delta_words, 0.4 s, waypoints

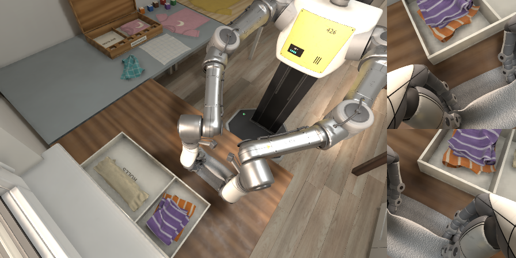R 81 736 330, 52 81 27, -53 56 -64, 4, tips 17 41 134, 25 61 135, 7 63 134, -11 58 131. L 179 737 249, 18 81 56, 53 -56 64, 1, tips 18 -44 133, 24 -61 135, 6 -62 134, -11 -58 132. Base. Camera 774, 5 83 56, 100 -6 0

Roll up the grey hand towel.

R right 0 close 4t502520492i498490496m500496498r500500500 L right 1 away 1 close 1t501483493i498510496m500505498r500500500 B500500500
